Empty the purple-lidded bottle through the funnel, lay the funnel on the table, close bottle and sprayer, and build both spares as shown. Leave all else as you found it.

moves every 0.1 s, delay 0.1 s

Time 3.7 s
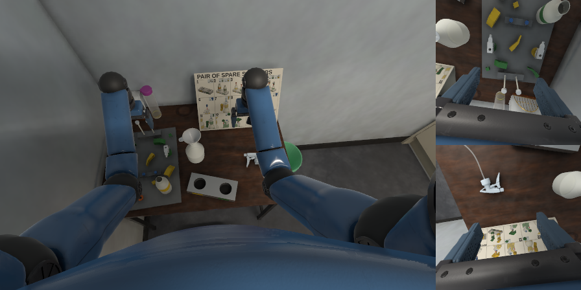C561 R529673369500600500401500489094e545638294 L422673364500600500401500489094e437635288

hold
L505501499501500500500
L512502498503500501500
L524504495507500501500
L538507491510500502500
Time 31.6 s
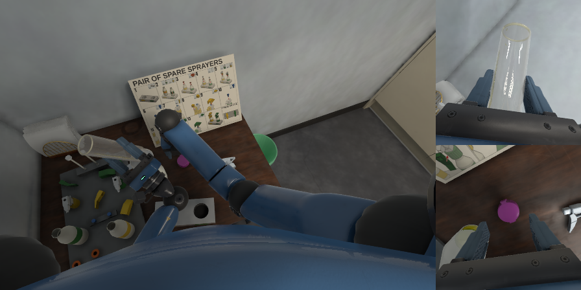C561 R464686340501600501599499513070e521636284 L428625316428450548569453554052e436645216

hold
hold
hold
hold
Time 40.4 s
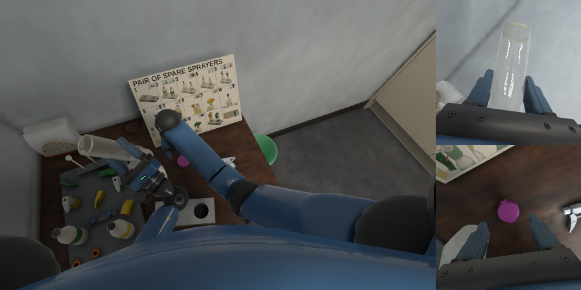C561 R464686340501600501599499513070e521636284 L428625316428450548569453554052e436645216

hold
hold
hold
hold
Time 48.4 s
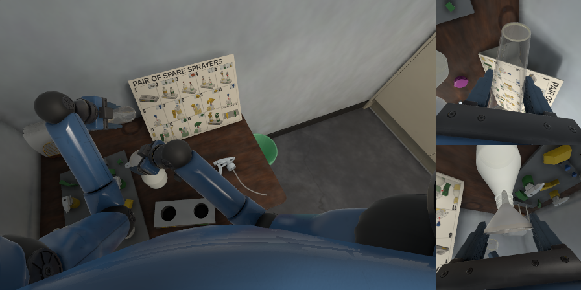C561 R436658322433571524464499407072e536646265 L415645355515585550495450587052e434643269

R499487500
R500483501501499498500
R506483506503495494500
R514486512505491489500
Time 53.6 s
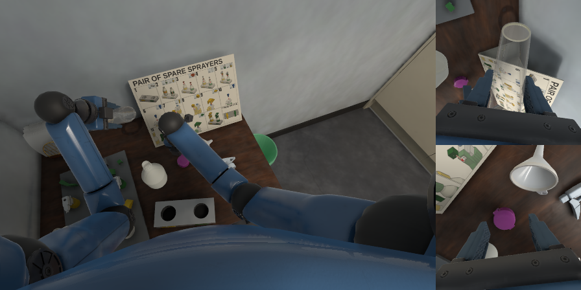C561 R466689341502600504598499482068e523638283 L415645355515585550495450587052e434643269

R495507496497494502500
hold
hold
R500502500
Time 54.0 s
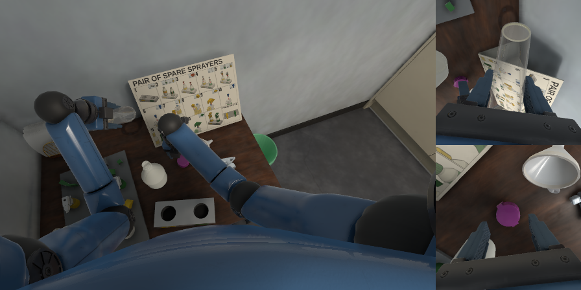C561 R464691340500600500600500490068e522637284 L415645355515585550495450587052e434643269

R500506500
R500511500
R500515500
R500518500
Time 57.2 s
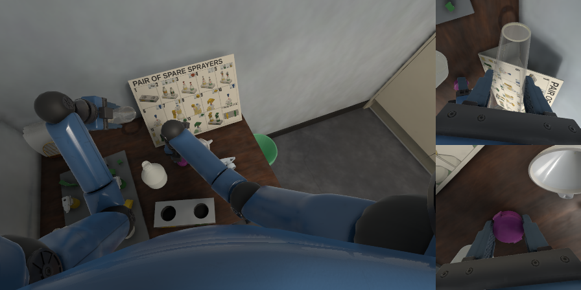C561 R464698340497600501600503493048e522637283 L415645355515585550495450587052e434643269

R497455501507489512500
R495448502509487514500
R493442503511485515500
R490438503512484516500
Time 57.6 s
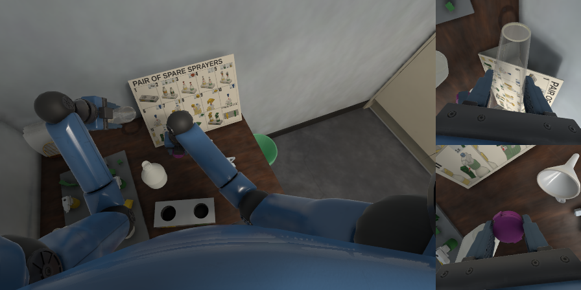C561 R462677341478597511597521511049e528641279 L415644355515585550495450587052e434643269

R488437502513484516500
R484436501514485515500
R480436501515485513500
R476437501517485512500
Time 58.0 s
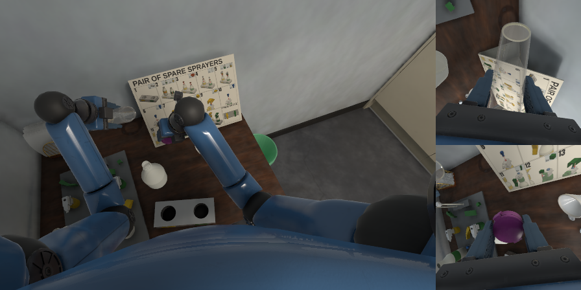C561 R456650341453585521584537539049e530642278 L415645355515585550495450587052e434643269

R473441501517486512500
R473449501517487511500
R475459501516489510500
R481473501513492507500
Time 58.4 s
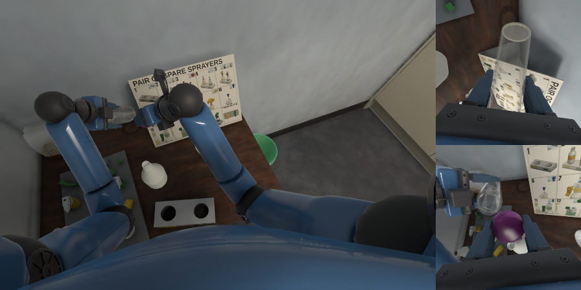C561 R445626342434569530567536565048e526639282 L415645355515585550495450587052e434643269

R488485501509494505500
R495493500
R499498500
hold
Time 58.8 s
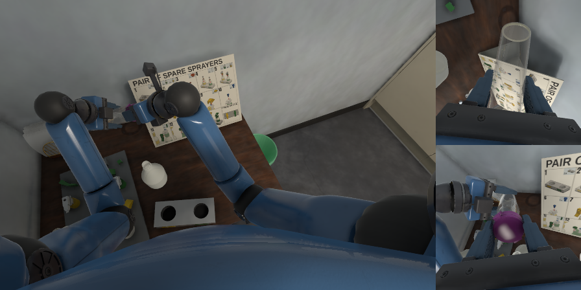C561 R440620342428562532560533573048e524638282 L415645355515585550495450587052e434643269

hold
R497502501502501502500
R494505502503502503500
R492508503504503504500
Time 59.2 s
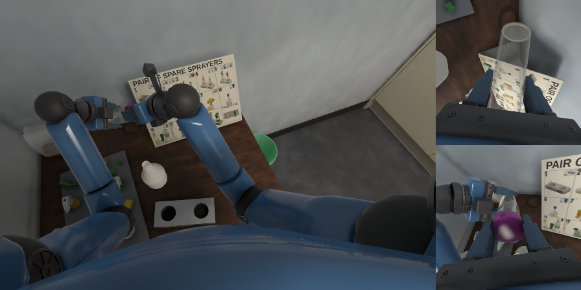C561 R439621342427560533560533573048e524639282 L415645355515585550495450587052e434643269

R491508504505503504500
R492507503504502503500
R495504502502501502500
R497501502
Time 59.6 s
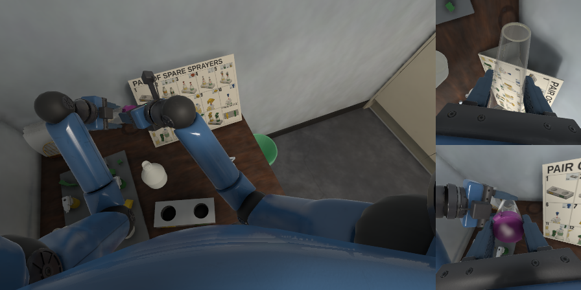C561 R436624344426554539561532572048e526640278 L415645355515585550495450587052e434643269

R498500502
R498500502499500499500
R498501501498499498500
R498501501496497497500
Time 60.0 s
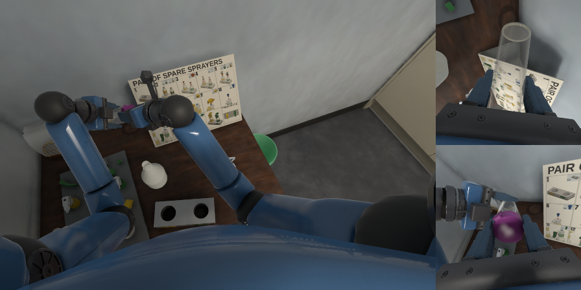C561 R435624345426555539561532572048e525640279 L415645355515585550495450587052e434643269

R498501500495497496500
R498501500496497496500
R499501500498498497500
hold
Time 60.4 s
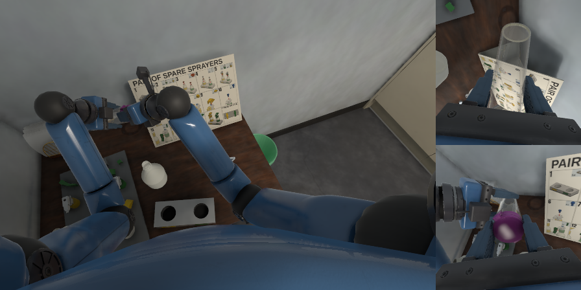C561 R434625345427561532560533573048e523638282 L415645355515585550495450587052e434643269

hold
R500500500495504502500 L501499500501499500500
R500500500489509505500 L501499500502498499500
R500500500482515508500 L500499500504497498500
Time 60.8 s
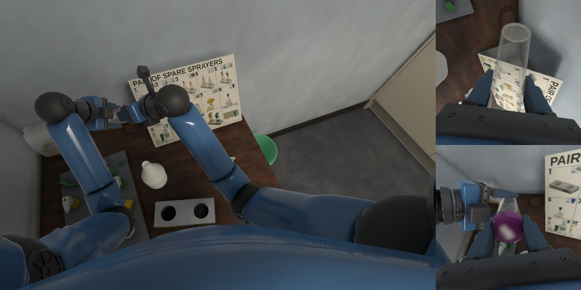C561 R434625345428562532562538569049e522637283 L415644355514585551494450586052e434644269

R500500500475522512500 L500499500506495497500
R500500500468528515500 L500499500508494497500
R500500499463532517500 L500499500508494497500
R500499500461534517500 L500499501508494497500
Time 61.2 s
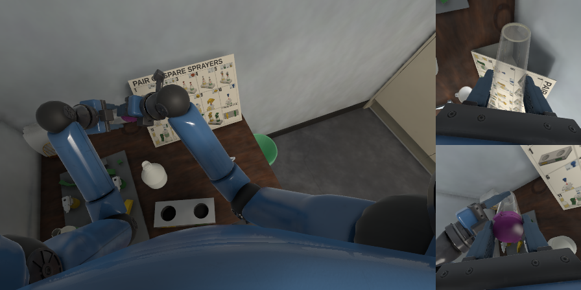C561 R434625345428562531569570521049e522637283 L415644355513579559485442580052e436645264

R500499500461534517500 L500499501508494496500
R500500500461533518500 L500499501508493497500
R500500500461534518500 L500499501508493497500
R500499500461534518500 L500499501508494497500
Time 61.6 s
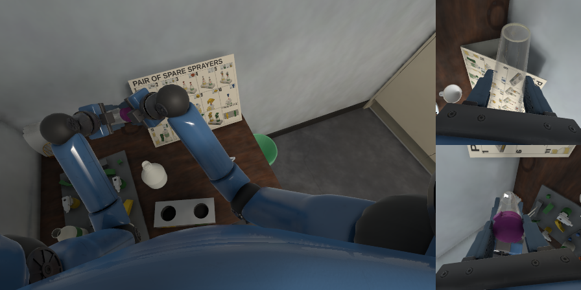C561 R434626345428562532540574446049e522637283 L415644356511571569475435571052e439647257

R499499499461533518500 L500499500508494497500
R500499499461533518500 L500499500507494497500
R500499500461534518500 L500499500507495498500
R500500500461534518500 L500500501507495498500
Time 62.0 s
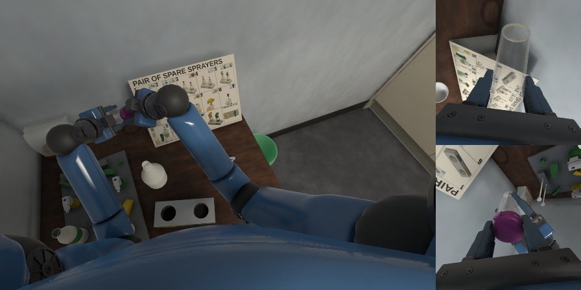C561 R433626345428562532485531406049e522637283 L415644356507563577465429561052e442648251

R500500500461534518500 L500500501507495498500
R500499500461533518500 L500499500507495498500
R500499500461533518500 L500499500507495498500
R500499500461534518500 L500499500507495498500
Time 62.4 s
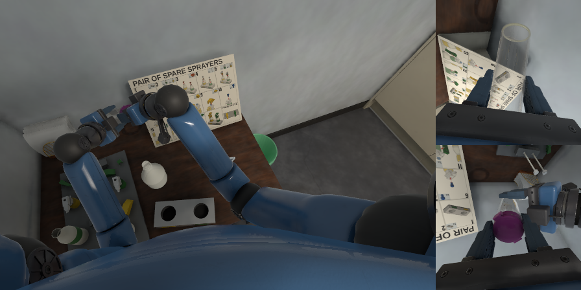C561 R433626345428562531440468427049e522637283 L415643356503555584457425551052e445649245

R500499500461534518500 L500499500507495498500
R500499500461534518500 L500499500507495498500
R500499500461534518500 L500499500506495498500
R500499500461534518500 L500499500506495498500
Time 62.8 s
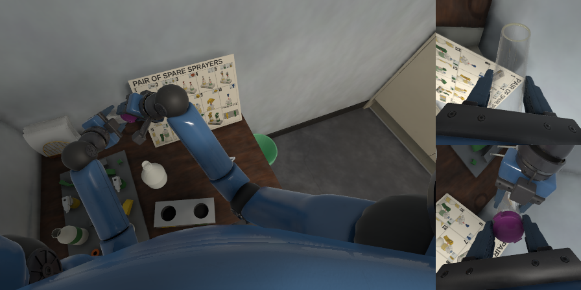C561 R433626345428562531433426495049e522637283 L415643356498547588450423540052e448649240

R500500500462533518500 L499499500506495498500
R500500500465530516500 L499500500506496498500
R500500500470525513500 L500500500505496498500
R500499500479518510500 L500499500503497499500
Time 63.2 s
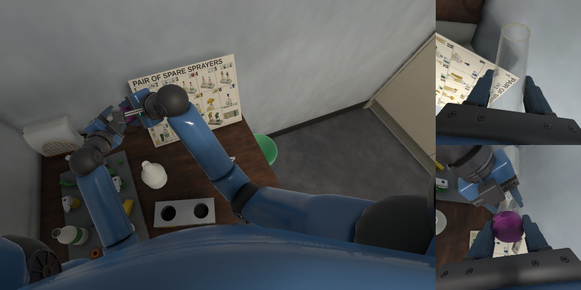C561 R433626345428562531466430562049e522637283 L415643356493539592445422529052e450649235

R500499500487512506500 L500499500502499500500
R500500499494506503500 L500500500501499500500
hold
R500499500
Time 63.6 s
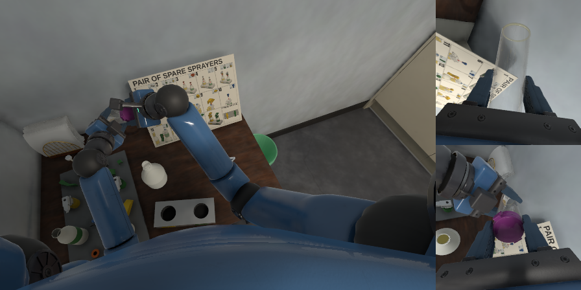C561 R433626345428562531482440578048e522637283 L415643356491537593444421526052e450649234

R500499500
hold
hold
R500499500497503502500
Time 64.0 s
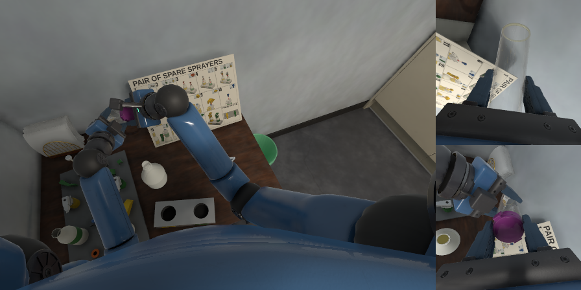C561 R433626345428562531482440577048e522637283 L415643357491537593444421526052e450649234

R500499500493506503500
R500499500489509505500
R500499500487511507500
R500499499485513507500
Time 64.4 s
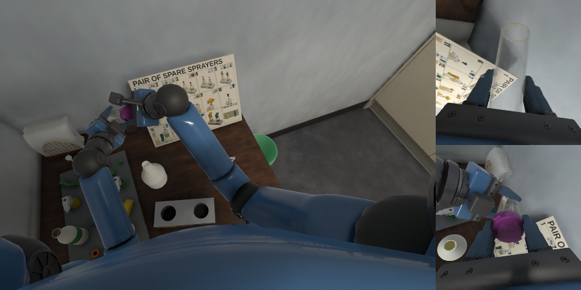C561 R433626346428562531493449586048e522637283 L415643356491537592444421527052e450649234

R500499499485513507500
R500499499485513507500
R499499499485512507500
R499499499489508506500
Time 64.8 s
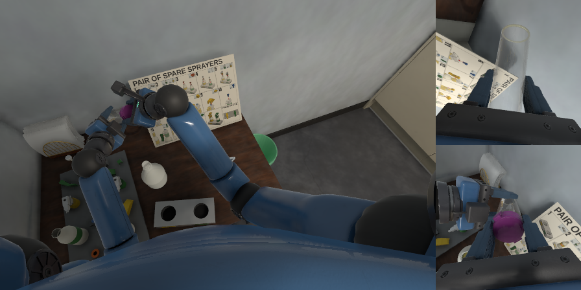C561 R433626346428562532515469594048e522637283 L415643356492538592444422527051e450649234

R499499499494504504500
R500499499496502502500
R500499498496502502500
R500500500500500500500 L500499500500500500500
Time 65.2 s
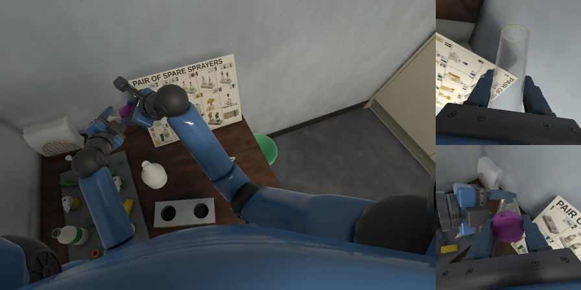C561 R433626346428562532522477595048e522637283 L415643356492538592444422527051e450649234

hold
hold
hold
hold
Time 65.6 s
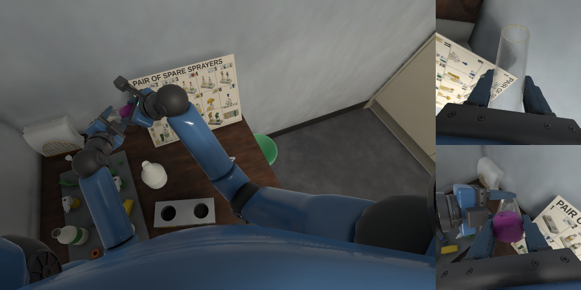C561 R433626346428562532522477595048e522637283 L414643356492538592444422527051e450649234

R500500499501499500522
hold
hold
hold
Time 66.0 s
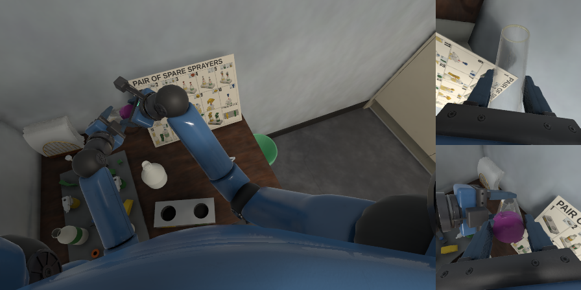C561 R433626346428562532522476595064e522637283 L415643356492538592444421527051e450649234

hold
R502498500
R504496499
R508493496
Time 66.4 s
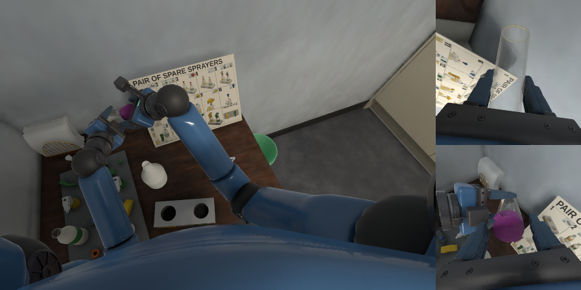C561 R434625346428562532521476595070e522637283 L415643356492538592444422527051e450649234

R512490494
R515487493
R515487493
R512489494
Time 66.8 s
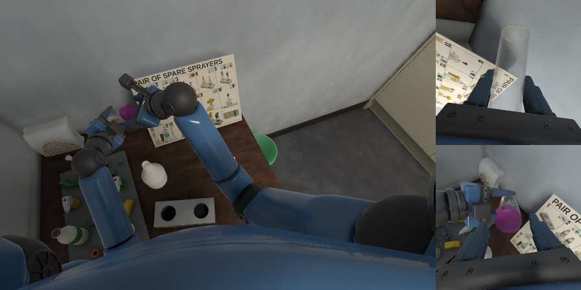C561 R440620343428562532521476595070e524638283 L414643356492538592444422527051e450649234

R508493496
R504496498 L499501500
L498501500500499499500
L490505502499494496500
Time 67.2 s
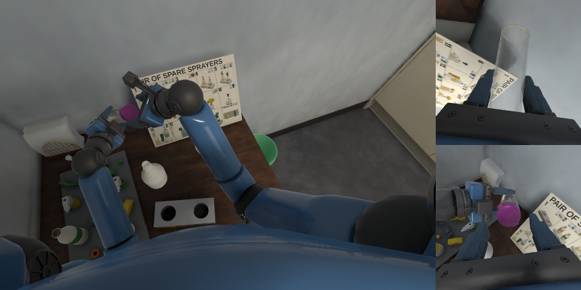C561 R442618342428562532521476595070e524638283 L414643356492538592444422527051e450649234

L479510505497488491500
L465517508497481485500
L453524510496474480500
L445527512498470477500
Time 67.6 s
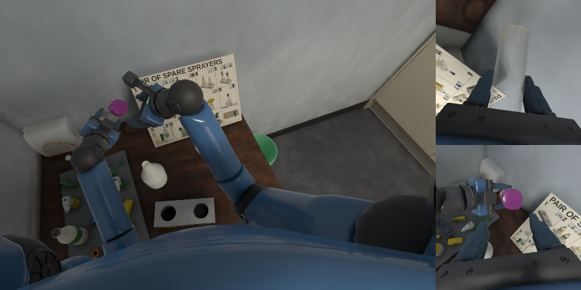C561 R442618342428562532521476595070e524638283 L400651360476545586423437512051e447649241

L441529513500467474500
L443532512503466473500
L446534510506465474500
R501499500 L455535508509468477500
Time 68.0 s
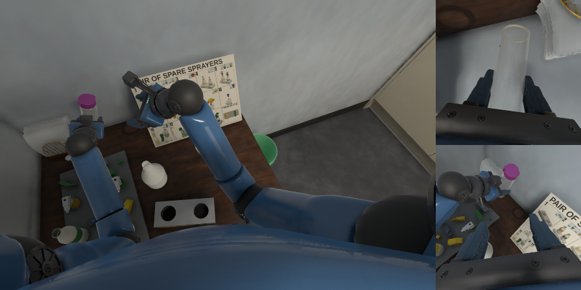C561 R442618342428562532521476595070e524638283 L378663364459555573409468473051e441648252

L466533506510472480500
L478527503508479485500
L488519501506486491500
L495511500503493496500
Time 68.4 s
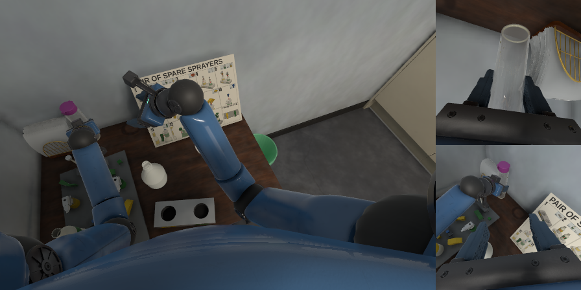C561 R442618342428562532521476595070e524638283 L364676367448558563421497438051e435646260

hold
hold
hold
L500500500
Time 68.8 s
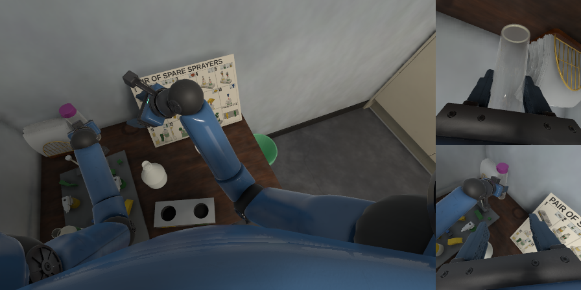C561 R442618342428562532521476595070e524638283 L364678367447558562424500435051e435646261

L500500500501499500500
L500502500
L501505500500500500500
L501507500
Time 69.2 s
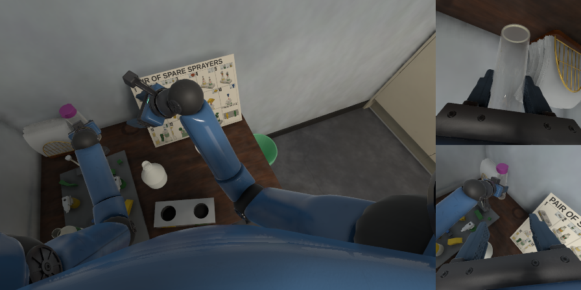C561 R442618342428562532521476595070e524638283 L363679367447558562424500435051e435646261

L501509500
L501510500
L501509500
L500505500
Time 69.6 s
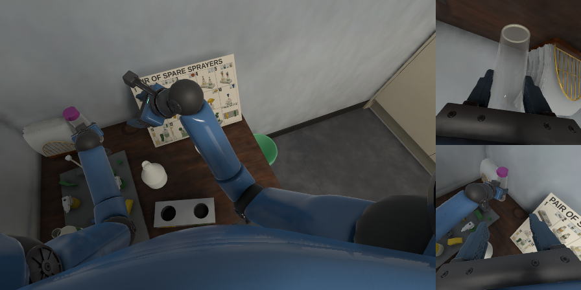C561 R442618342428562532521476595070e524638283 L364683367447558562424500435051e435646261

L500502500
L500501500
hold
hold
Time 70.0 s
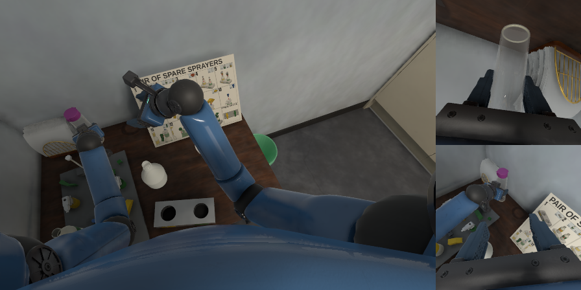C561 R442618342428562532521476595070e524638283 L364684367447558562424500435051e435646262

L500501500500500500521
hold
hold
hold
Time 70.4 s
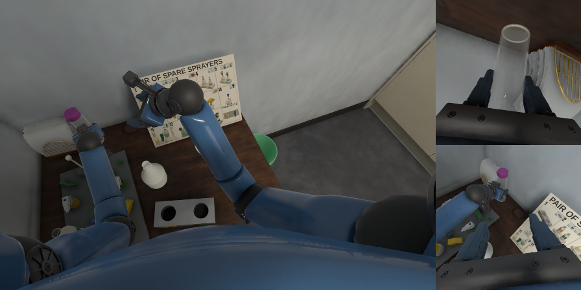C561 R442618342428562532521476595070e524638283 L364684367447558562424500435052e435646262

hold
hold
hold
L501496498
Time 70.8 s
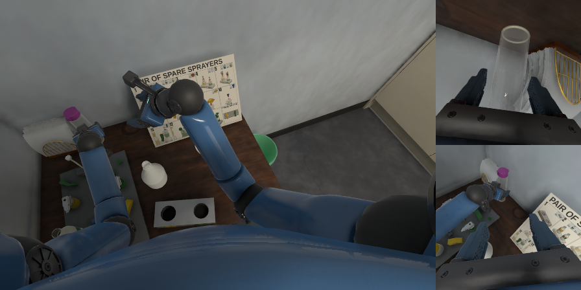C561 R442618342428562532521476595070e524638283 L364684367447558562424500435072e435646262

L503493496
L506489493
L508485491
L510480489
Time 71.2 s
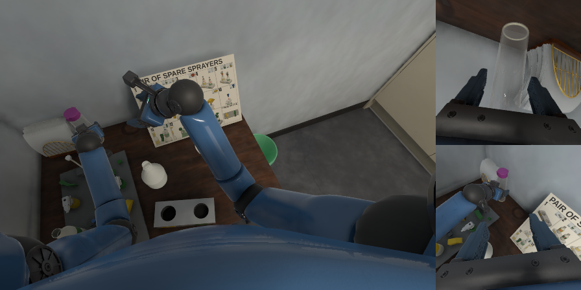C561 R442618342428562532521476595070e524638283 L366681365447558562424500435072e436646259

L511478488
L511478487
L512478487499501500500
L518480487497505498500
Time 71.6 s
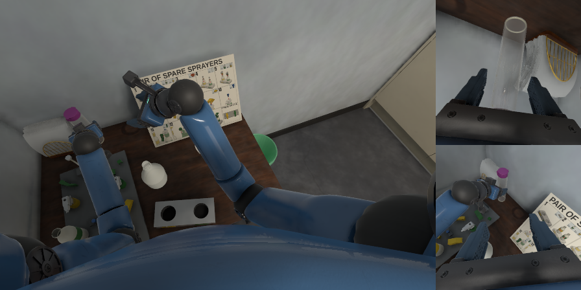C561 R442618342428562532521476595070e524638283 L371671359447558562424500435072e439648254

L526485486493509496500
L537493485488514494500
L547503484484519492500
L555512484480522490500
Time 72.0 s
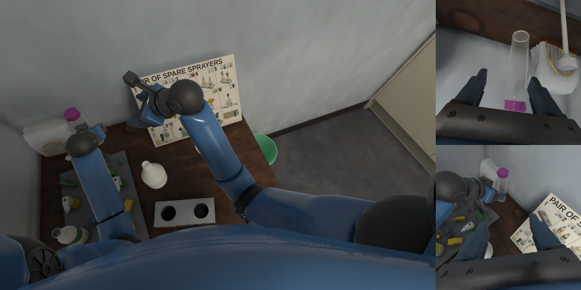C561 R442618342428562532521476595070e524638283 L384666353462569561414498449072e442648250

L558520484478523490500
L553522486479522491500
L544520488481519493500
L531514491485513495500
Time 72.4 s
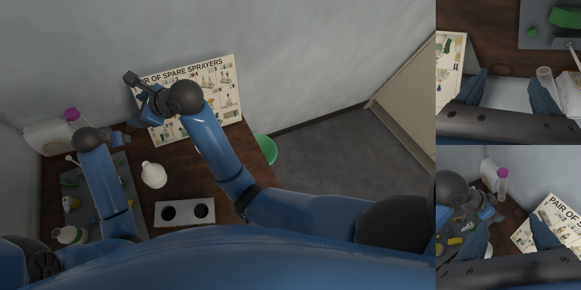C561 R442618342428562532521476595070e524638283 L407674347490589545402499479072e443648250

L519509494490508497500
L509504497
L503501499499502499500
hold
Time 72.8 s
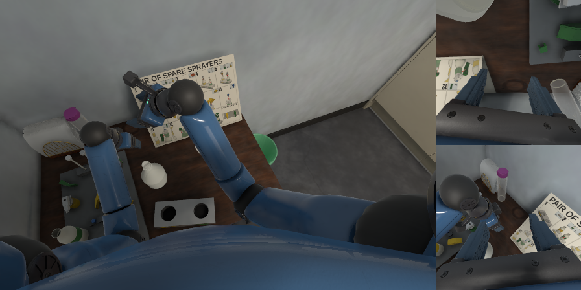C561 R442618342428562532521476595070e524638283 L415677344497594534401501490072e442648253

hold
L500499500
R500496500e499496500 L500496500e500496500
R500490500e499490500 L500490500e500490500
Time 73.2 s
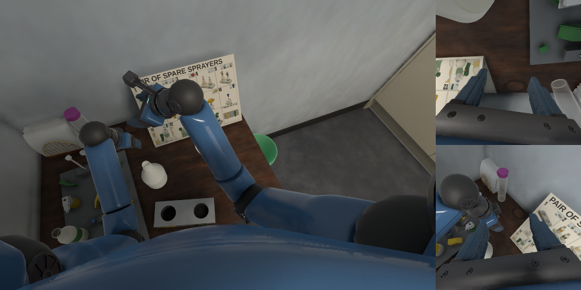C561 R442618342428562532521476595070e524638283 L415677344498594534400501490072e442648253

R500484499e499483500 L500484500e500484500
R500479499e499480501 L500479499e500480501
R500474500e497477503 L500474499e499479502
R500475500e497478503 L500475500e499479502
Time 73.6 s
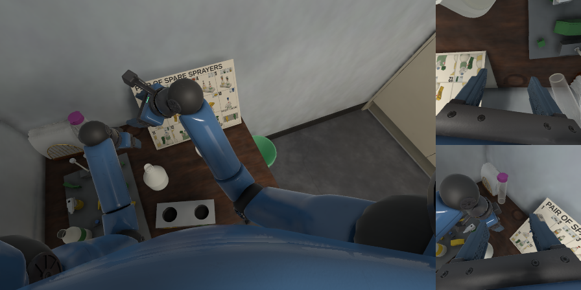C561 R442617342428562532521476595070e524639283 L415677344498594534400501490072e442649254

R500478500e499479501 L500478500e500480501
R500480500e500480500 L500480500e500480500
R501481500e500480499 L500481500e500480500
R501481499e500480499 L500481500e500480500
